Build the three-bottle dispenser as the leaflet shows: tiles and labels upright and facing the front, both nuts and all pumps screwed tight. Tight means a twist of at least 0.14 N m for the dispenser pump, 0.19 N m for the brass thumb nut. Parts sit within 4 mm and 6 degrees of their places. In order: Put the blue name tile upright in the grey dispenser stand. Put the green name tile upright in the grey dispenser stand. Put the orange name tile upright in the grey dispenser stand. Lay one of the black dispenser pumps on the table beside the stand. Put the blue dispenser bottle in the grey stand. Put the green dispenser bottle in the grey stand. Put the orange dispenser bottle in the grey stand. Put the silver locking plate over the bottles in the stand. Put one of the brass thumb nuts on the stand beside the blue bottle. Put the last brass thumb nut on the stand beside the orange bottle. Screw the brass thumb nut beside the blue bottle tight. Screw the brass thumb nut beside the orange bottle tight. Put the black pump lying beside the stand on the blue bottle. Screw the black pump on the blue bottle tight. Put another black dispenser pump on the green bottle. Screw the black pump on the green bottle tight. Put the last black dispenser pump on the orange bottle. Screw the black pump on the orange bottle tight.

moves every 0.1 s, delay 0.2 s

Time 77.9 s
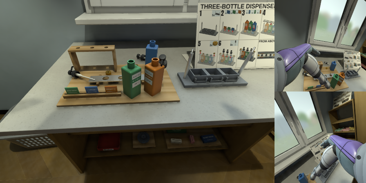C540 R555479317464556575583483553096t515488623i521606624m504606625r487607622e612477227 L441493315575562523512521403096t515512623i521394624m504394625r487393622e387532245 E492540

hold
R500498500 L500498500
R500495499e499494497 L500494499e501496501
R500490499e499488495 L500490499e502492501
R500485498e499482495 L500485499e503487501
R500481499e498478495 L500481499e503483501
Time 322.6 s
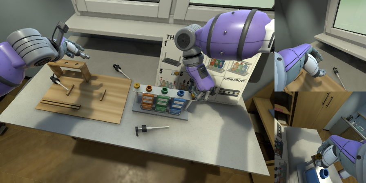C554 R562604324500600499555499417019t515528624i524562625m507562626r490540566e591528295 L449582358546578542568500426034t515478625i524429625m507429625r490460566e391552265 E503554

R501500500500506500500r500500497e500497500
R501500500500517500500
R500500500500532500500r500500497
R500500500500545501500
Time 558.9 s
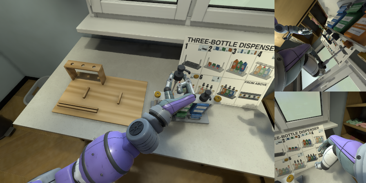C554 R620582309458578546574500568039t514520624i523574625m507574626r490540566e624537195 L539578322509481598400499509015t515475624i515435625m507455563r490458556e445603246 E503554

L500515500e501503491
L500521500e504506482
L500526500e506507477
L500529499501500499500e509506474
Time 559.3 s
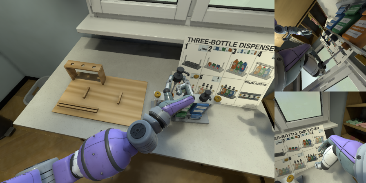C554 R620582309458578546574500568039t514520624i523574625m507574626r490540566e624537195 L539581322509481598400499509015t515475624i515435625m507455563r490458556e442601250 E503554

L500528499e510505476
L500526499500500500500e508503483
L500522500
L500518500
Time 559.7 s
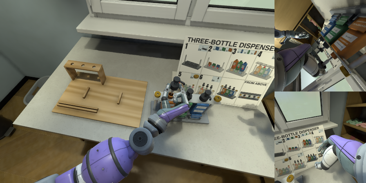C554 R620582309458578546574500568039t514520624i523574625m507574626r490540566e624537195 L539592322509480598400500509015t515475624i515435625m507455563r490458556e446604240 E503554

L500513500
L500508500
L500504500
hold
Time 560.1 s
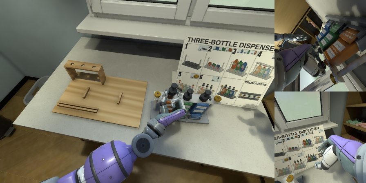C554 R620582309458578546574500568039t514520624i523574625m507574626r490540566e624537195 L539600322509480598400500509015t515475624i515435625m507455563r490458556e446604240 E503554

hold
L500502501500500501500
L500503501
L500504501
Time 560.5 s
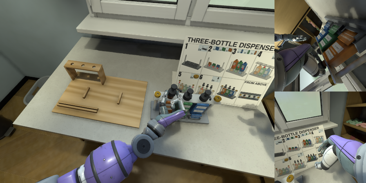C554 R620582309458578546574500568039t514520624i523574625m507574626r490540566e624537195 L539601322509480598400500509015t515475624i515435625m507455563r490458556e445604241 E503554

L500503501
L500502501
L499501500
L499501499
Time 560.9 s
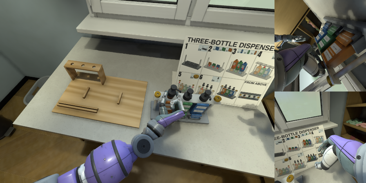C554 R620582309458578546574500568039t514520624i523574625m507574626r490540566e624537195 L539603322509480598400499509015t515475624i515435625m507455563r490458556e445603242 E503554

L500501498t500482495r500499499
L502502499
hold
L501501501
